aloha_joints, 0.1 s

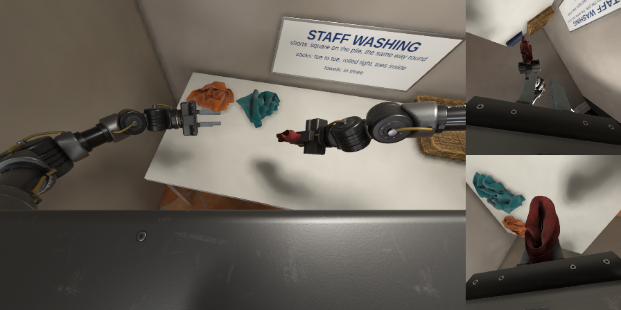R joints 86 55 -123 125 -19 -30 -135, 469 -228 252, 44 41 -80, -89 8 -45, 16. L joints 46 39 -71 91 -18 33 0, 516 54 314, 7 -100 -6, 69 0 73, 25. Torso joints 942. Base. Head 0 63. Camera 114 0 817, 45 0 -89, 0 -100 0
[0.802, 0.686, -1.246, 1.596, -0.315, 0.568, 0.000, 0.23, 1.496, 0.966, -2.151, 2.187, -0.338, -0.530, -2.361, 0.14, 0.942, 0.000, 0.000, 0.000, 0.000, 1.099]

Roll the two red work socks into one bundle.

[0.781, 0.673, -1.227, 1.613, -0.290, 0.489, 0.027, 0.23, 1.469, 1.075, -2.137, 2.173, -0.355, -0.466, -2.411, 0.08, 0.942, 0.000, 0.000, 0.000, -0.002, 1.098]
